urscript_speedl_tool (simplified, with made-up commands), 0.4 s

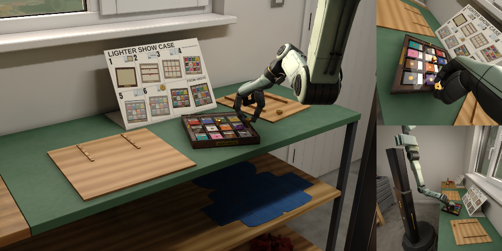R 223 578 1407, 1 100 -1, -94 1 35, 15, tips 18 39 148, 30 74 149, 8 73 149, -13 51 68. Base. Camera 629, 0 40 92, 100 -1 0

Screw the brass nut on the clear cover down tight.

speedl(in_tool([0.002, -0.001, 0.002, -0.01, 0.00, 1.31]), a=5)
rq_move(254)
set_thumb([0.000, 0.000, 0.000])
set_index([0.000, 0.000, 0.000])
set_middle([0.000, 0.000, 0.000])
set_ring([0.000, 0.000, 0.000])
set_base([0.000, 0.000, 0.000])
